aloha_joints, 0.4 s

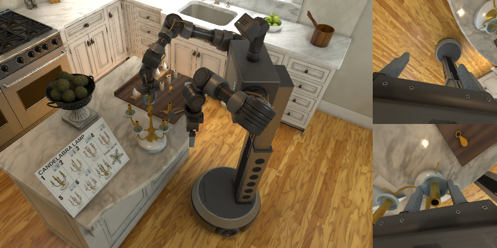R joints 109 5 -118 84 -66 22 49, 565 -75 241, -1 0 -100, -87 -50 1, 54. L joints 159 50 -130 131 -78 41 160, 360 361 441, 0 0 -100, 0 -100 0, 110. Torso joints 918. Base. Camera 444 1156 1341, -5 -69 -73, -100 4 4
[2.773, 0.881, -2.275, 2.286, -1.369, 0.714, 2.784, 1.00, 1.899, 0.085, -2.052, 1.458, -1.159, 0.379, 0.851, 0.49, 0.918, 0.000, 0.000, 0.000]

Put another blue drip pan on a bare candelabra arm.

[2.771, 0.881, -2.275, 2.287, -1.368, 0.712, 2.785, 1.00, 1.879, 0.081, -2.067, 1.453, -1.138, 0.361, 0.853, 0.43, 0.919, 0.000, 0.000, 0.000]
